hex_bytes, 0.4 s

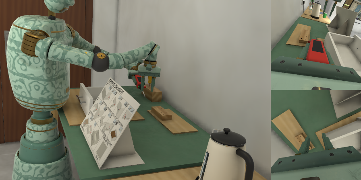R 92 440 1534, -3 100 -1, -99 -3 -13, 41. L 61 497 1854, 22 32 -92, -97 -4 -25, 42. Base. Camera 644, 2 28 96, 100 -7 0

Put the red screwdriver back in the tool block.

8008008008008008009F9800800800800800800B6A8DF75C799
